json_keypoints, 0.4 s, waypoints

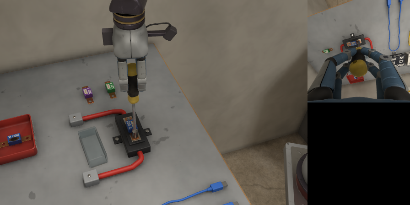R 815 29 219, 0 0 -100, -31 95 0, 9, tips 19 -12 146, 18 13 146, -18 11 145, -18 -14 146. Base. Camera 643 572 715, 16 -69 -70, -97 -23 0
{"arm": {"points": [814.9, 29.2, 339.5, 819.8, 15.3, 219.5, 810.8, 42.7, 219.4], "thumb": [18.7, -12.1, 145.8], "index": [18.4, 12.7, 146.4], "middle": [-18.4, 11.2, 145.4], "ring": [-18.4, -13.7, 146.5]}, "base": [0.0, 0.0, 0.000]}

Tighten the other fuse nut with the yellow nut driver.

{"arm": {"points": [815.2, 29.5, 338.8, 808.9, 21.0, 218.8, 821.5, 37.0, 218.8], "thumb": [18.4, -8.6, 144.8], "index": [18.4, 3.7, 142.7], "middle": [-18.4, 7.4, 143.7], "ring": [-18.4, -5.8, 143.8]}, "base": [0.0, 0.2, 0.000]}
